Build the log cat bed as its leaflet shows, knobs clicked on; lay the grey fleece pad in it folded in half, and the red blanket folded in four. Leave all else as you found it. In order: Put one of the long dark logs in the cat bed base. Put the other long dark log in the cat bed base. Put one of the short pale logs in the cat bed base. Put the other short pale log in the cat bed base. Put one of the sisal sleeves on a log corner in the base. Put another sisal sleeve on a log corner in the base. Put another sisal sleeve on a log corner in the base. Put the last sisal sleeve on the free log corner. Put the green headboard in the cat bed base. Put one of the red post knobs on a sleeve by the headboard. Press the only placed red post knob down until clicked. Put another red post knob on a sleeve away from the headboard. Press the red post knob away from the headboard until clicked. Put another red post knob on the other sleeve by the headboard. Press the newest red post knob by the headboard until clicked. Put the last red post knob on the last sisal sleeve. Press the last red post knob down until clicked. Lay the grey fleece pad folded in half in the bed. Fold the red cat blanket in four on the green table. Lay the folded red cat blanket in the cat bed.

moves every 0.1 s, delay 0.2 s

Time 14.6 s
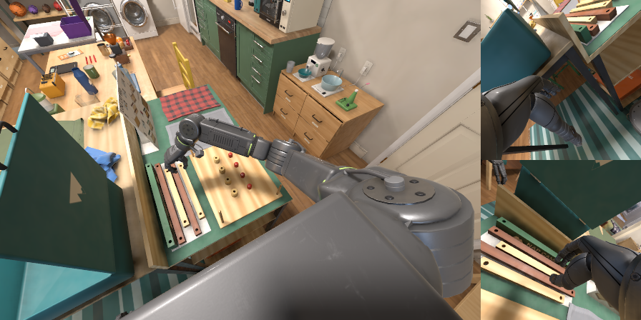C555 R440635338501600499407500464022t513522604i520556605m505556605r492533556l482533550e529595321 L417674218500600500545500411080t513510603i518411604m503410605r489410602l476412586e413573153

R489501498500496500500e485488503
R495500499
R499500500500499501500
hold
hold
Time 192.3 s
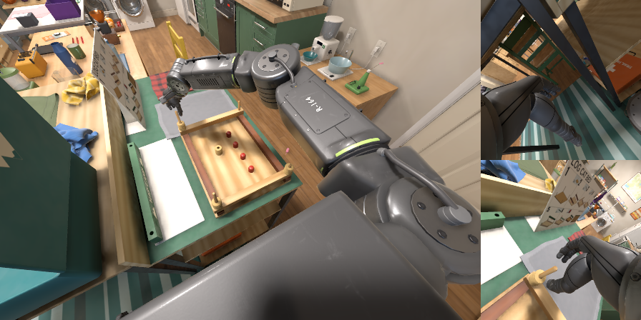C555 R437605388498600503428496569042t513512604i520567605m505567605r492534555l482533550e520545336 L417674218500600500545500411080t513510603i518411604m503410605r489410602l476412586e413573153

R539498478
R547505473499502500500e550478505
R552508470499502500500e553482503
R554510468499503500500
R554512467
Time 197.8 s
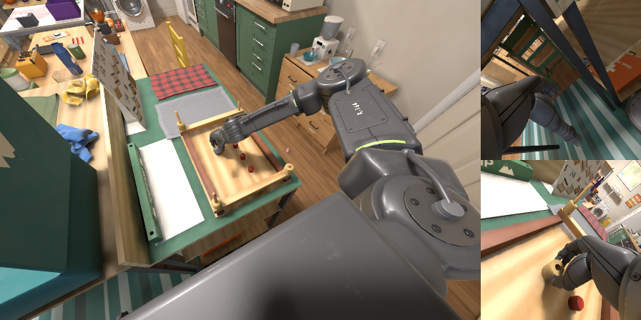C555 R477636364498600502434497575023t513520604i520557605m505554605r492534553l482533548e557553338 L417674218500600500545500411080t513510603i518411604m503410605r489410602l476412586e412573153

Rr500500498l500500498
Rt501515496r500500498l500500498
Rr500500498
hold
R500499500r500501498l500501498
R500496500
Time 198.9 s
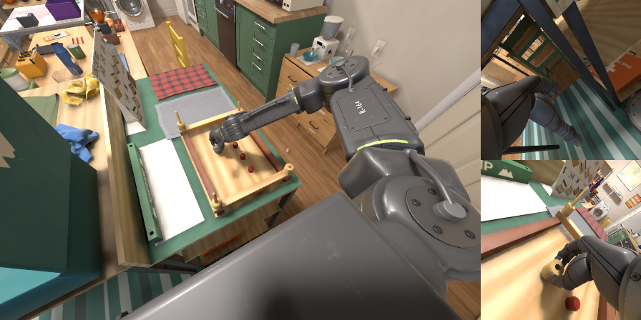C555 R477633364498600503434497575022t512520604i520557606m505554605r492535548l482534543e558552338 L417674218500600500545500411080t513510603i518411604m503410605r489410602l476412586e412573153

R502455503e509466497
R505453512e512464495
R510455524t502515496r500501500e513470494
R515465538e516483494
R520479549e513495496
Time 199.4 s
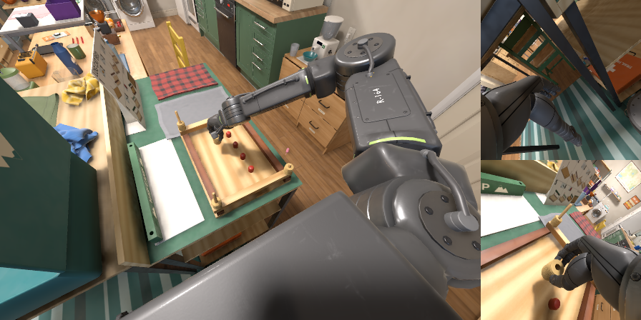C555 R478616365498600503434496575022t512520604i520557606m505554605r491536547l482535542e561541337 L417674218500600500545500411080t513510603i518411604m503410605r489410602l476412586e412573153

R522491556t502516496i498490497m500493497e506498498
R524498558t502518495i498489497
R523499558t503520494i498488496m500491496
R523500558t503521493i499487496
R522500556
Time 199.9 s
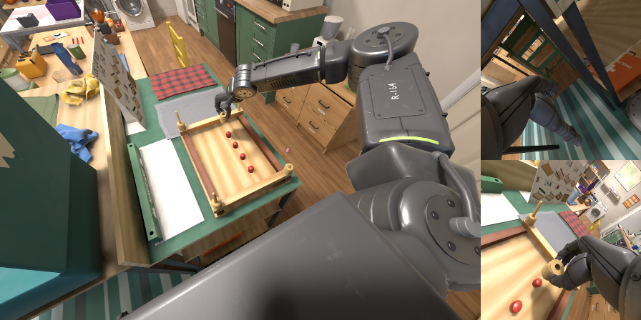C555 R486607385498600502434497575022t513521604i520556605m505554605r491536547l482535542e565537336 L417674218500600500545500411080t513510603i518411604m503410605r489410602l476412586e412573153

R522501552t502521493
R519501546
R517501540
R513502532
R511502525
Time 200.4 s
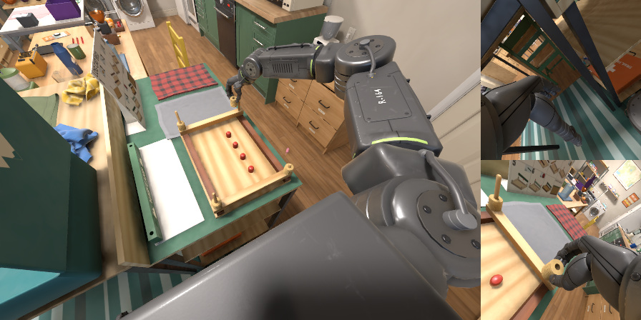C555 R495607408498600502434497575021t513521604i521556605m505554605r491536547l482535542e560544337 L417674218500600500545500411080t513510603i518411604m503410605r489410602l476412586e412573153

R508504518
R505507511
R503509505
R501509502t503518495i497489497m500493498
R500508500t502514496i498491497m500495498
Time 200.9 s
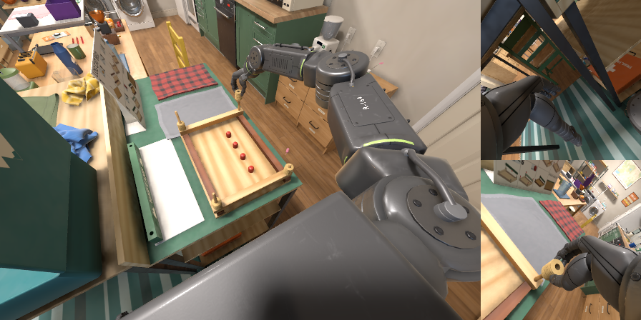C555 R500608419498600502434497575021t513521604i521556605m505554605r491536547l482535542e553550339 L417674218500600500545500411080t513510603i518411604m503410605r489410602l476412586e412573153

hold
hold
hold
R501501499
hold
hold
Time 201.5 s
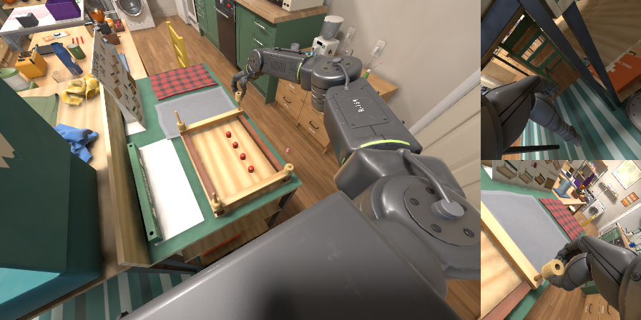C555 R500610420498600503434497575022t513520604i521556605m505554605r491536547l482535542e552552339 L417674218500600500545500411080t513510603i518411604m503410605r489410602l476412586e412573153

R501501499
hold
R501502499
R501503499
R501504499
R501504499
R501504499
R501504499
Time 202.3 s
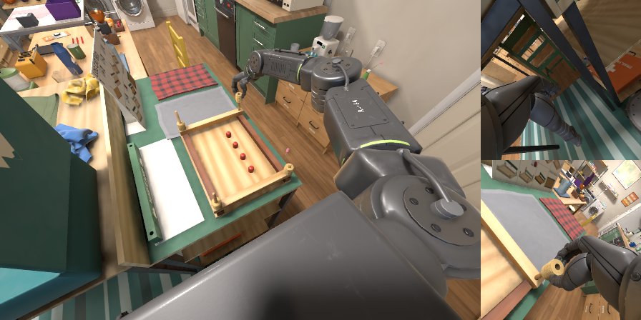C555 R500611420498600503434497575022t513520604i521556605m505554605r491536547l482535542e552552339 L417674218500600500545500411080t513510603i518411604m503410605r489410602l476412586e412573153

R500504499
R500505499
R500505499
R501505499
R501505499
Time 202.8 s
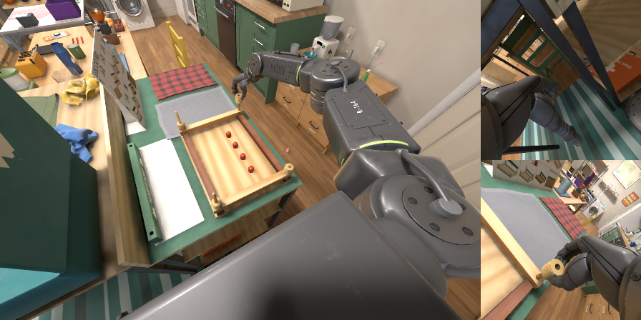C555 R500613420498600502434497575022t513520604i521556605m505554605r491536547l482535542e552553339 L417674218500600500545500411080t513510603i518411604m503410605r489410602l476412586e412573153

R501506499
R501508499
R501508499
R501508499
R501507499
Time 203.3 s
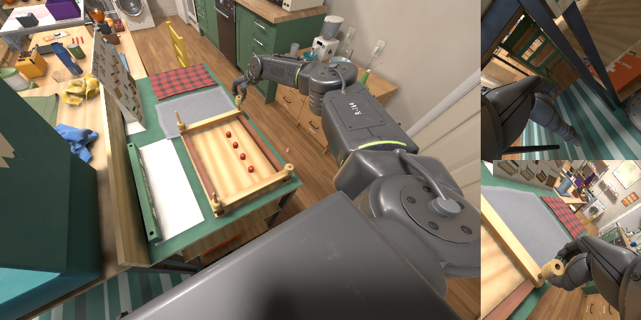C555 R500615420498600503434497575022t513520604i521556605m505554605r491536547l482535542e551555339 L417674218500600500545500411080t513510603i518411604m503410605r489410602l476412586e412573153

R501508499
R501508499
R501508499t502516496i498489497m499494498
R501508499t502519495i498487497m499493498
R501507499t502521494i498486496m500492497
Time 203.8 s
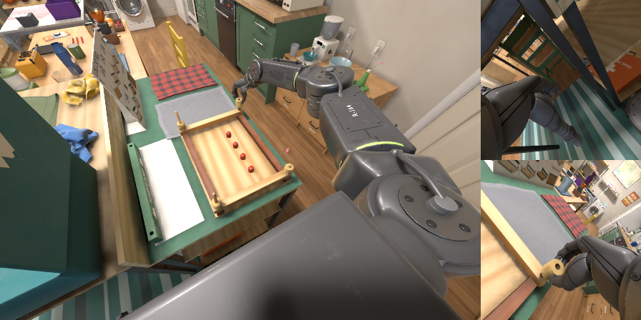C555 R500618420498600503434497575022t513521604i521557605m505554605r491536547l482535542e551557338 L417674218500600500545500411080t513510603i518411604m503410605r489410602l476412586e412573152

R501507500t502517495i498487496m500493497
R501507500t502513497i498489497m500495498
R500508499
R501507499
R501506499t501515496
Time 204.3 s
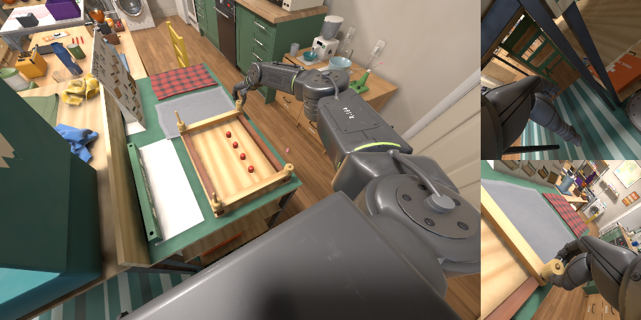C555 R500621420498600502434497575022t513521604i521557605m505554605r491536547l482535542e549559338 L417674218500600500545500411080t513510603i518411604m503410605r489410602l476412586e412573152

R501505499t501518495i498488496m500494498
R500505499t501520494i498486496m500493497
R500505499m500492497
R501505499t502520494
R501504499t502514497i498489497m500495499
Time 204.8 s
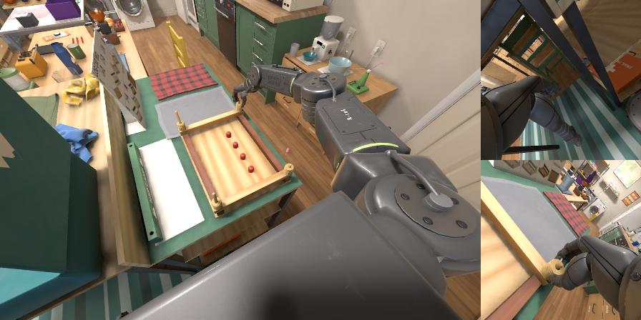C555 R500624420498600503434497575021t513521604i521557605m505554605r491536547l482535542e548560338 L417674218500600500545500411080t513510603i518411604m503410605r489410602l476412586e412573152

Rt503515496m500495498
R501500499t503517495i497488496m500493497
Rt503518495i497487496
Ri498487496
hold
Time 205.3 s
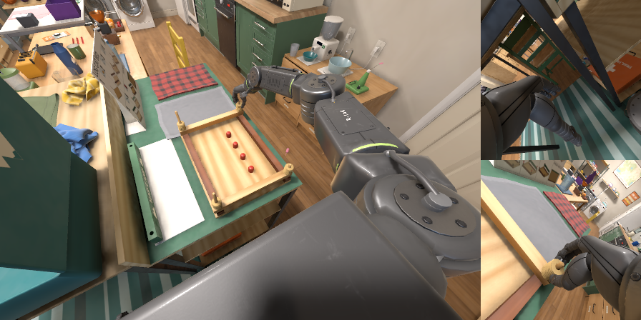C555 R500624420498600503434496575022t513521604i520557605m505554605r491536547l482535542e548561338 L417674218500600500545500411080t513510603i518411604m503410605r489410602l476412586e412573153

hold
hold
Rt501513496i498491497m500495498
Rt500504499i499497499m500499499
Rt500499500i500501500m500501500
Rt500499500i500501500m500501500
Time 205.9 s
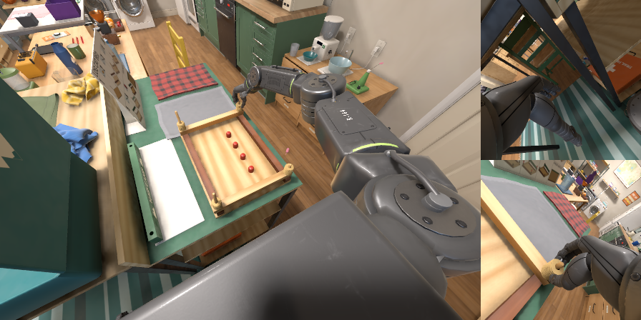C555 R500624419498600502434497575022t513521604i520557605m505554605r491536547l482535542e548561338 L417674218500600500545500411080t513510603i518411604m503410605r489410602l476412586e412573152

R500501500t500498500i500501500m500502500
Rt500497500i500502500m500502500
Rt500495500i500505500m500507500r500500501l500500501
Rt500496500i500504500r500499504l500499503
Rt500498500r500497504l501498505
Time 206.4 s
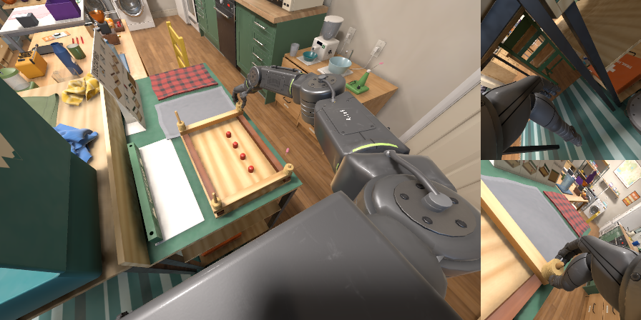C555 R500624420498600502434497575027t513518604i520560605m505557605r491536547l482535542e548561338 L417674218500600500545500411080t513510603i518411604m503410605r489410602l476412586e412573153

Rr500499504l500499503
Rr500500502
Rr500500502l500500501
hold
Rr500500502l500500501
R501499499r500500502l500500501
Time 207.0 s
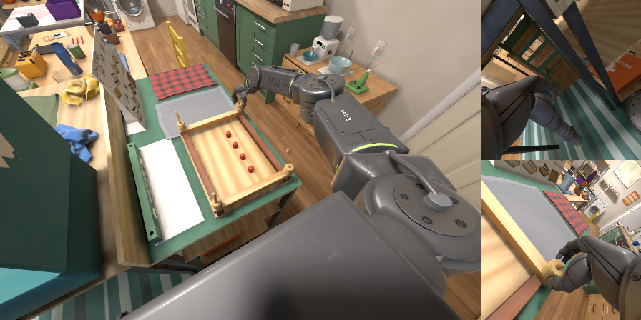C555 R500624420498600503434497575036t513515604i520564606m505563605r492534553l482533547e548561338 L417674218500600500545500411080t513510603i518411604m503410605r489410602l476412586e412573153

R501496499l500500501
R501490499l501500501
R501483499r500500501l501500501
R500477499
R500473499l500500501
R499474496500499500500
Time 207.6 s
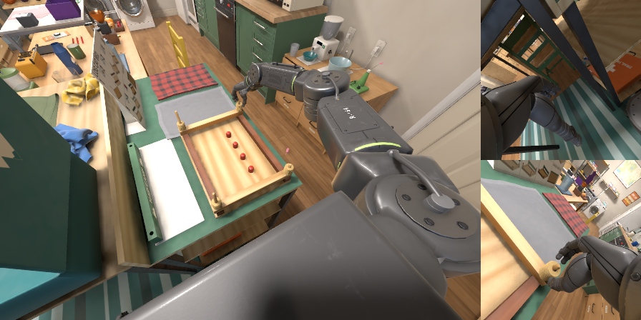C555 R500620419498600503434497575036t513515604i520564606m505563605r492534555l482533549e549559338 L417674218500600500545500411080t513510603i518411604m503410605r489410602l476412586e412573152

R495477490500497501500
R491483483501493501500l500499501
R485490471501489502500
R479494462501485502500e521488497
R474497453501482503500e520490497
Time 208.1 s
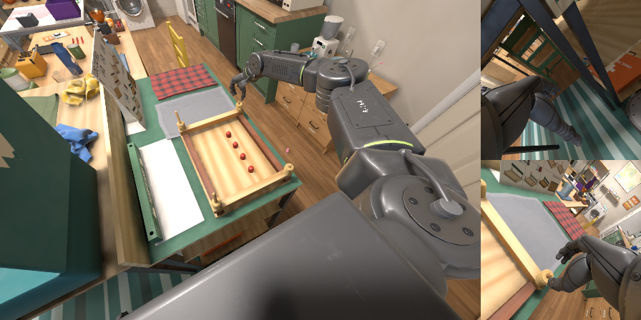C555 R498610416497600503431496572036t513515604i520564606m505563605r492534555l482533550e555553338 L417674218500600500545500411080t513510603i518411604m503410605r489410602l476412586e412573153

R471498448501480503500e517492497
R469499444501480504500e515494497
R469499444500479504500
R469499444500479504500
R469499444500479503500
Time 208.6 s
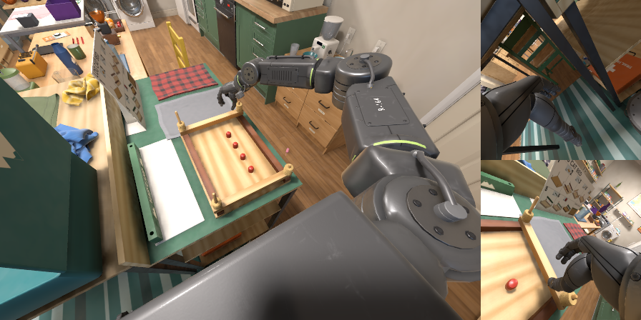C555 R486609396492600504415491551036t513515604i520564606m505563605r492534555l482532550e563549337 L417675218500600500545500411080t513510603i518411604m503410605r489410602l476412586e412574153

R468499444501479503500
R468499444501479503500
R467500445501479504500e493500502
R466501447501479504500
R463503449501479504500
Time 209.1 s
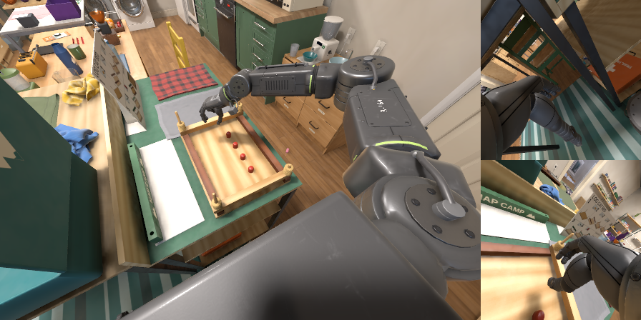C555 R472609373487599503404487523036t513515604i520564606m505563605r492534555l482532550e565550336 L417675218500600500545500411080t513510603i518411604m503410605r489410602l476412586e412574153

R461505452500479504500
R458507454499481505500
R455509456499482505500e466516503
R452511459498483506500e459517502
R449513463498483507500
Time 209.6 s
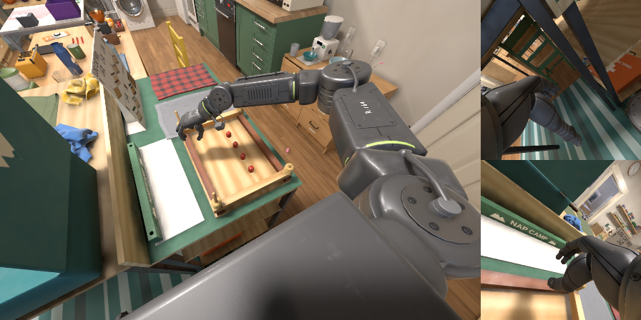C555 R455609353481598499402481493036t513515604i520564606m505563605r492534555l482532550e557553338 L417674218500600500545500411080t513510603i518411604m503410605r489410602l476412586e412573153

R448516465498484507500
R448516467498484507500
R451515468499485506500
R454514471499486506500
R461514475499488505500e458518484
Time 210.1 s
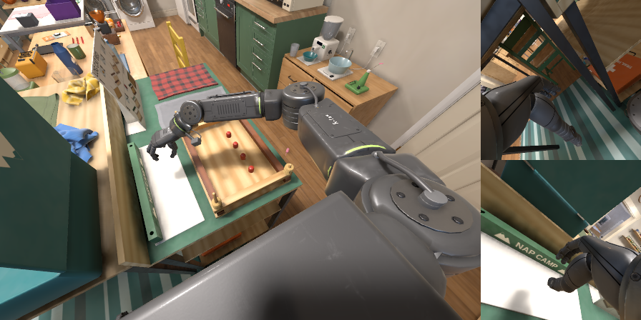C555 R432615337474596490409472470036t513515604i520564606m505563605r492534555l482532550e538564337 L417674218500600500545500411080t513510603i518411604m503410605r489410602l476412586e412573153

R468514480499490504500
R477513486500494503500
R484512490500496502500
R489513493
R492514494
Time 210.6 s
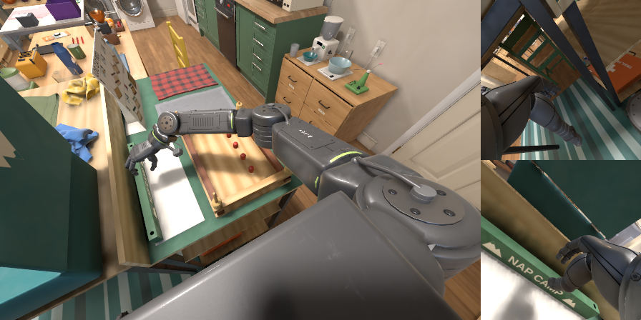C555 R417621328470594485416467457036t513515604i520564606m505563605r492534555l482532550e520574331 L417674218500600500545500411080t513510603i518411604m503410605r489410602l476412586e413573153

R492514495
R493515496
R493515496
R494515496
R495514496
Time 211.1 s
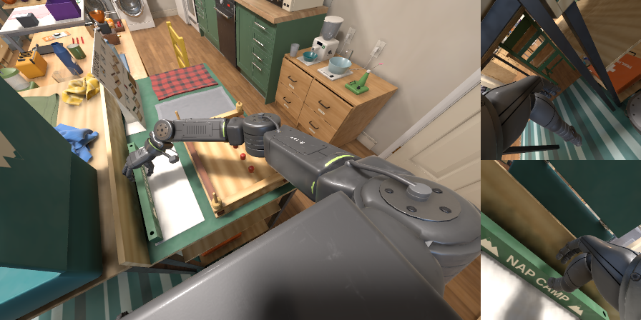C555 R413627326470594484417466456036t513515604i520564606m505563605r492534555l482532550e514578327 L417674218500600500545500411080t513510603i518411604m503410605r489410602l476412586e413573153

R496512497
R498508498
R499504499
hold
hold
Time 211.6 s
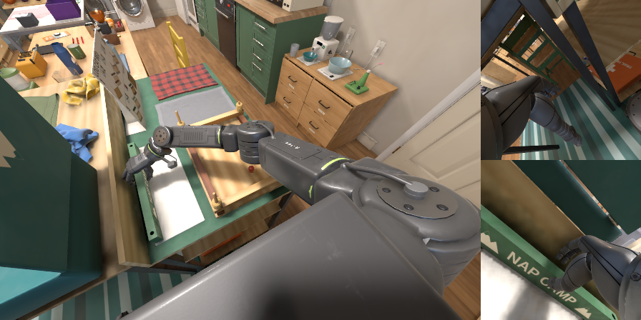C555 R411632325470594484417466456036t513515604i520564606m505563605r492534555l482532550e510581323 L417674218500600500545500411080t513510603i518411604m503410605r489410602l476412586e413573153

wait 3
R501500500
hold
hold
Rt500503500i500498500m500498500
R499501500t500506499i499496499l501500499
R498502500t500502500i500498500l501500500
R498503499t500506499i500496499m500497499l500500499
R498504499500500501500t500499500i500501500m501500500l500501500
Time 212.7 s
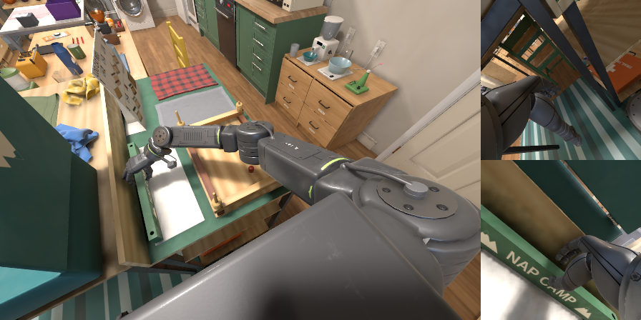C555 R410632325470594484417466456030t513518604i520561605m505561605r492534555l482532550e510581323 L417674218500600500545500411080t513510603i518411604m503410605r489410602l476412586e413573153

R498504499i500501500m500501500
R498504500t500497501m500501501
R499504500
R500505500
R501506499
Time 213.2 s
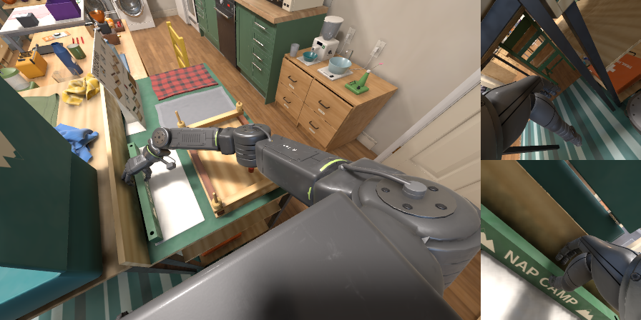C555 R409633325469594484417465456031t513518604i520561605m505561605r492534555l482533550e508582322 L417674218500600500545500411080t513510603i518411604m503410605r489410602l476412586e413573153

R501506499l500499500
R501506500
R501506500
R501506500
R501506500
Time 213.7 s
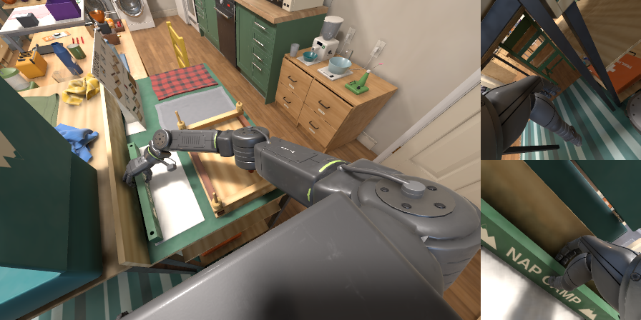C555 R409635325469594484417466456031t513517605i520561605m505561605r492534555l482533550e507583320 L417674218500600500545500411080t513510603i518411604m503410605r489410602l476412586e413573153

R501505500
R501505500
hold
hold
hold
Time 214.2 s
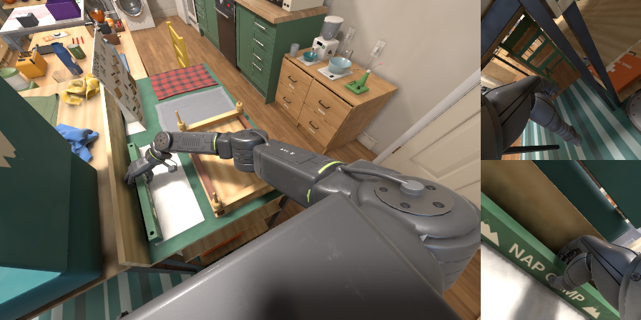C555 R409637325469594484417465456031t513517605i520561605m505561605r492534555l482532550e506584319 L417674218500600500545500411080t513510603i518411604m503410605r489410602l476412586e413573153

Rt500504500i500497500m500496500
Rt500506500i500496500m500495500
Ri500496500m500494500
Rt500500499m500499500
Rt501514496i499494499m500493497r500500499l500501499
Rt503528490i498488497m499486494r500500497l501500498
Rt504536483i498483494m499482491l501500498
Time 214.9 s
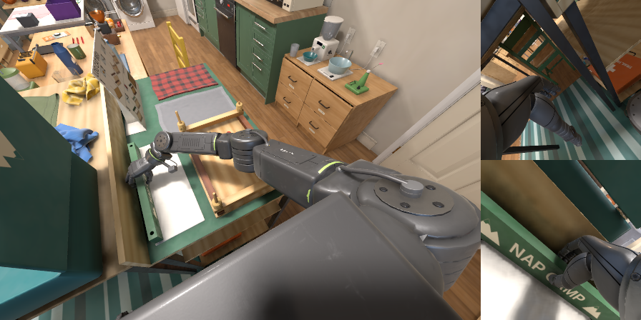C555 R409638325469594484417466456026t513520605i520558605m505558606r492534555l482532550e506584319 L417674218500600500545500411080t513510603i518411604m503410605r489410602l476412586e413573153

Rt504534484l501500498
Ri498482494m499481492r500500498l501500498
Rr500500498
Rt504533484r500500498l500500498
hold
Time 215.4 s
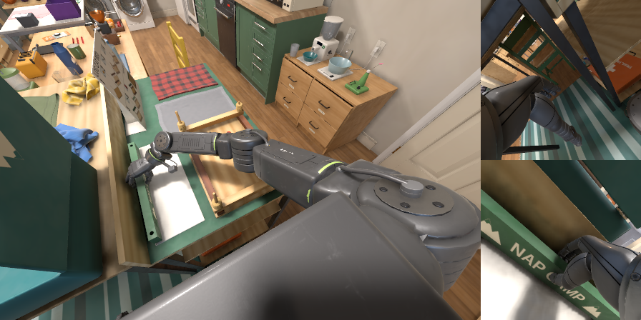C555 R409638325469594484417466456021t513523604i520557605m505557605r492534552l483533547e506584319 L417674218500600500545500411080t513510603i518411604m503410605r489410602l476412586e413573153

Rt504534484r500500498l500500498
hold
hold
R501499500r500501498l500501499
R501497501
R502493501
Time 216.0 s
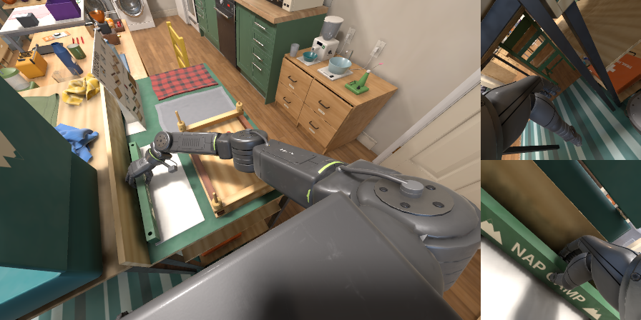C555 R409638325469594484417466456021t512523604i519557605m503556605r492534549l482533544e506584319 L417674218500600500545500411080t513510603i518411604m503410605r489410602l476412586e413573153

R503489501
R504487501e508489512
R505485502
R505485501
R504484502
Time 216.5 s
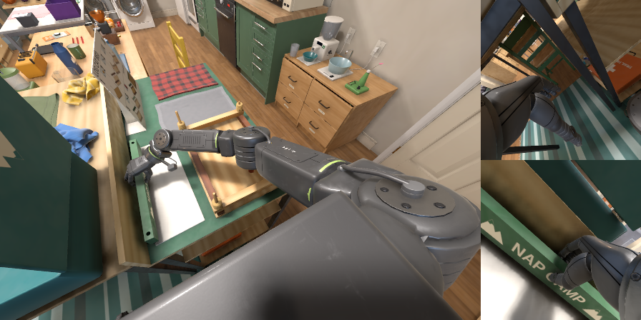C555 R409635325469594485417466456021t513523604i519557605m503556605r492535548l482534544e508582321 L417674218500600500545500411080t513510603i518411604m503410605r489410602l476412586e413573153

R504483502
R505480502
R507475503500500499500
R508471503
R508465504t502534484m501483492r499501499l500501499
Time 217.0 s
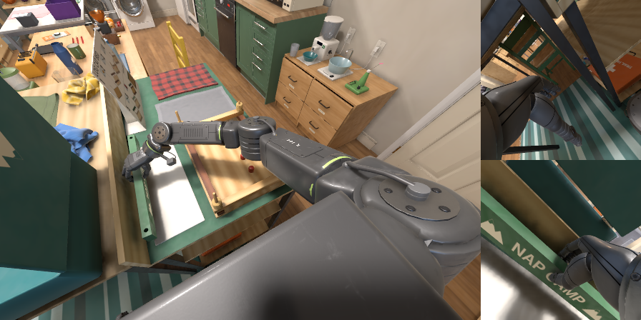C555 R411627326469594485417466456021t513523604i519557605m503556605r492535548l482534544e512578325 L417674218500600500545500411080t513510603i518411604m503410605r489410602l476412586e413573153

R509461504e512472516
R510456504500500499500
R512451505
R516448506501500499500
R523447510501500499500
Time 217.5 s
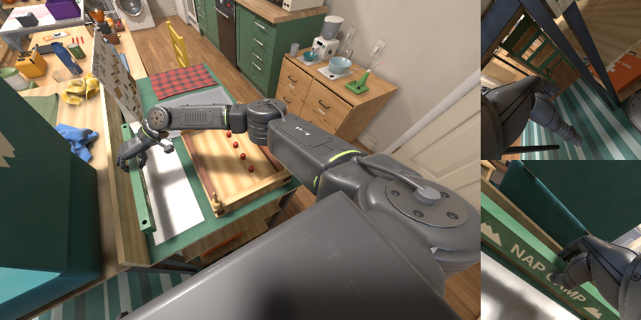C555 R414613327470594485416467456021t512523604i519556605m504556605r491536547l482535543e517569331 L417674218500600500545500411080t513510603i518411604m503410605r489410602l476412586e413573153

R534454514e531469515
R545465518500500498500
R553479520
R555490520500499498500
R553497520e546496504
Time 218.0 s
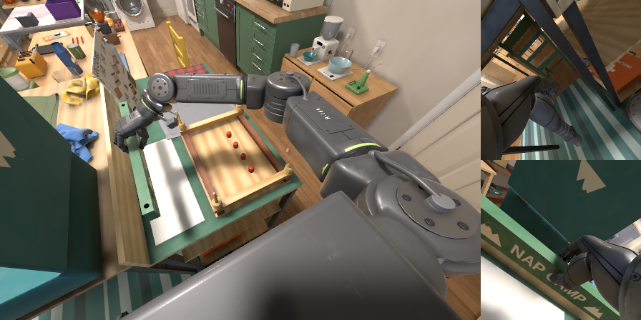C555 R425592332472595486416469456021t512523604i519556605m504556605r491536547l482535543e528557337 L417674218500600500545500411080t513510603i518411604m503410605r489410602l476412586e413573153

R549500518501499499500e541496502
R544501516e537497500
R539501514500500499500e531498499
R534501513500500499500e527498498
R529501511500500499500
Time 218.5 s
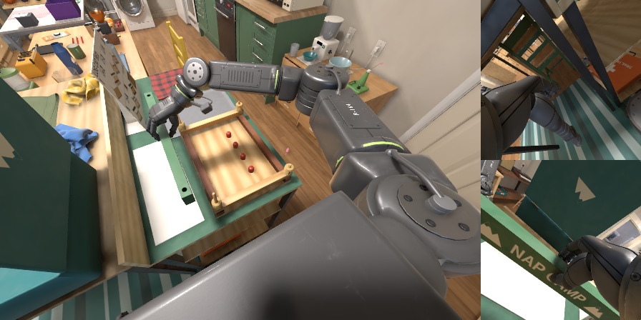C555 R446590340474596487415471455021t512523604i519556605m504556605r491536547l482535543e547556339 L417674218500600500545500411080t513510603i518411604m503410605r489410602l476412586e412573153

R524503508
R518506506
R512509504500500499500
R507512502
R503512500
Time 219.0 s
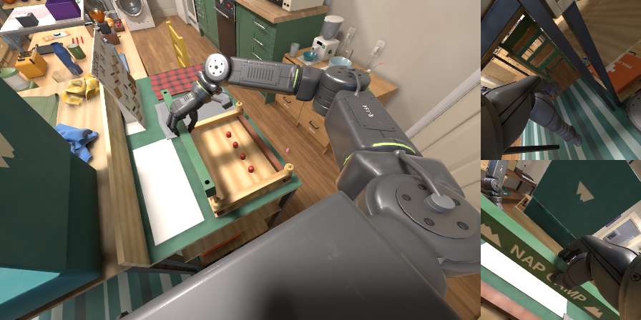C555 R457591344475596487415471455021t512523604i519556605m504556605r491536547l482535543e557556338 L417674218500600500545500411080t513510603i518411604m503410605r489410602l476412586e412573153

R501511499
R501507499
hold
hold
hold
